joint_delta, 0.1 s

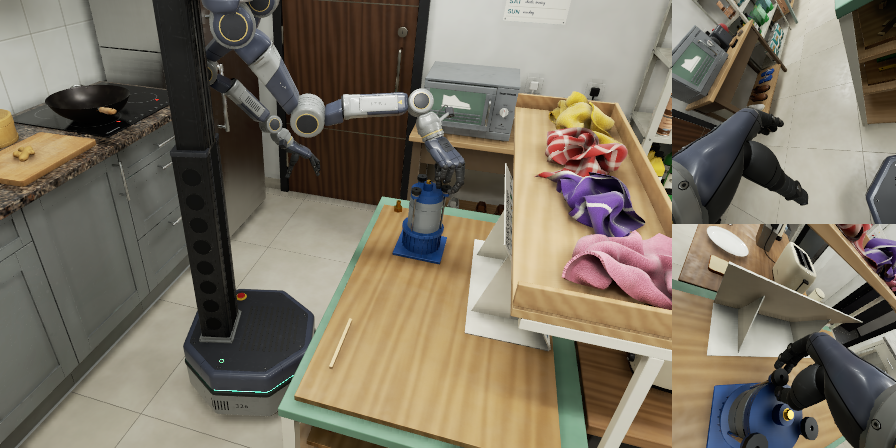R joints -15 40 17 55 -39 -70 52, 640 -228 1030, 0 0 -100, 68 -73 0, 22, tips 9 28 124, 25 64 126, 7 65 125, -10 42 56, -22 42 51. L joints 2 -39 12 80 35 -5 -26, 191 289 797, 0 0 -100, -96 -29 0, 96, tips 15 12 123, 21 -106 124, 4 -106 125, -13 -107 122, -28 -104 102. Torso joints 815. Base. Camera 370 -1440 1655, -2 85 -53, 100 4 2

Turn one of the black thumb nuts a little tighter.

R532456495569630565260508t502496500i499506499m500505500r500499502l500499501 B500500500
